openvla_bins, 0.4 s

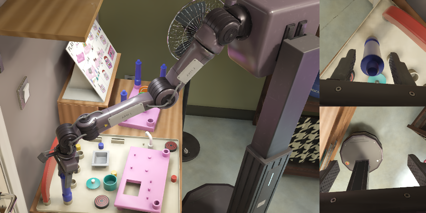R 348 -404 1761, -7 77 63, 85 -29 44, 110. L -352 267 1367, -19 81 56, -55 -56 62, 54. Base. Camera 1995, 7 -77 -63

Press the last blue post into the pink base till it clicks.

128 128 128 128 128 128 255 125 142 138 128 128 128 124 128 128 128
